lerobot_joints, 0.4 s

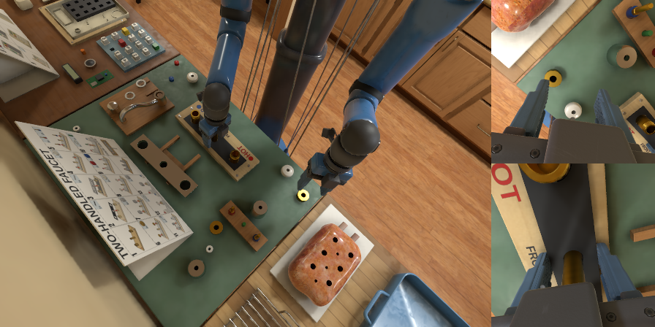R joints -8 -29 121 0 -92 -52, 252 -192 911, 0 0 -100, 87 -49 0, 58. L joints -15 -9 131 0 -112 22, 381 135 1051, 18 -5 -98, 12 -99 7, 58. Torso joints 830. Base. Camera 679 -65 1702, -42 0 -91, -28 95 13
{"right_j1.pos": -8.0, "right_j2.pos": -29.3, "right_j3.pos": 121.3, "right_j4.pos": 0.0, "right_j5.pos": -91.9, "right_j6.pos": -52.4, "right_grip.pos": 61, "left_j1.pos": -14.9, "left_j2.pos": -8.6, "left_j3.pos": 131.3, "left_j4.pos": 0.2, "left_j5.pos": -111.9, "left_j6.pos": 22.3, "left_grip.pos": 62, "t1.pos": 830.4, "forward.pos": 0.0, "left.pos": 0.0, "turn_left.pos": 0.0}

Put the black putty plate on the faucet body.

{"right_j1.pos": -7.9, "right_j2.pos": -29.3, "right_j3.pos": 121.3, "right_j4.pos": 0.0, "right_j5.pos": -92.0, "right_j6.pos": -52.4, "right_grip.pos": 74, "left_j1.pos": -14.9, "left_j2.pos": -8.6, "left_j3.pos": 131.3, "left_j4.pos": 0.2, "left_j5.pos": -111.9, "left_j6.pos": 22.3, "left_grip.pos": 62, "t1.pos": 830.4, "forward.pos": -0.1, "left.pos": 0.1, "turn_left.pos": 0.0}
